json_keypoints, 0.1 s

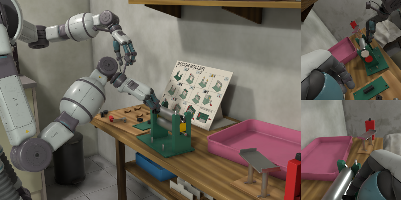R 615 -228 980, 59 18 -79, 27 -96 -1, 4, tips 21 39 153, 25 72 155, 9 56 79. L 632 204 1097, 5 -12 -99, -33 93 -13, 43, tips 21 -26 153, 30 -90 154, 6 -90 154. Camera 60 -1564 1433, 36 89 -28, 93 -38 -1
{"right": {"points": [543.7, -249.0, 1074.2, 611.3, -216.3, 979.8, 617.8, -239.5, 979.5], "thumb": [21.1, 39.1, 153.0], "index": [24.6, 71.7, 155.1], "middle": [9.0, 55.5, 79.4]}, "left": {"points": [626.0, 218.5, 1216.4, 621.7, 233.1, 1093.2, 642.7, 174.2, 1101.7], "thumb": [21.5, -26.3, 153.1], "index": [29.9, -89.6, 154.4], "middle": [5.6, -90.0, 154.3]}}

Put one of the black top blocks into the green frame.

{"right": {"points": [568.1, -282.6, 1101.8, 638.3, -257.6, 1007.2, 642.2, -277.2, 1007.1], "thumb": [22.3, 50.5, 150.0], "index": [26.0, 61.6, 151.6], "middle": [9.0, 55.1, 79.6]}, "left": {"points": [626.1, 218.9, 1216.9, 621.9, 233.3, 1093.8, 642.8, 174.7, 1102.2], "thumb": [21.6, -26.4, 153.2], "index": [29.8, -89.3, 154.4], "middle": [5.6, -89.4, 154.4]}}
